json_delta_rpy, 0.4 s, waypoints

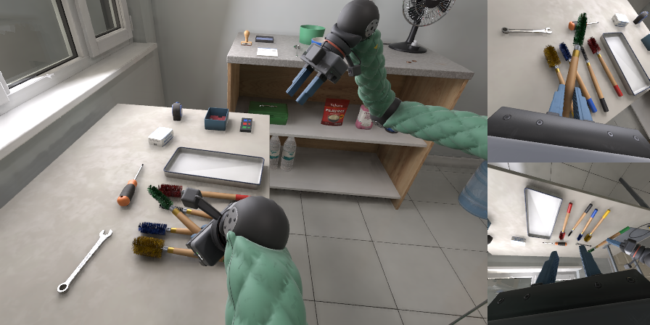R 669 -354 319, 52 29 -80, -55 83 -6, 40. L 814 -21 138, 55 -42 -73, -48 -87 14, 17. Camera 680 309 577, 14 -79 -59, -98 -20 4

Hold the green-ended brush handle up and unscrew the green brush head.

{"right": {"position": {"x": 50.3, "y": 57.8, "z": 14.2}, "rotation": {"roll": -5.1, "pitch": 13.3, "yaw": 16.1}}, "left": {"position": {"x": 3.5, "y": -6.0, "z": 19.3}, "rotation": {"roll": -4.6, "pitch": -6.0, "yaw": -21.2}, "grip": 0.00}}
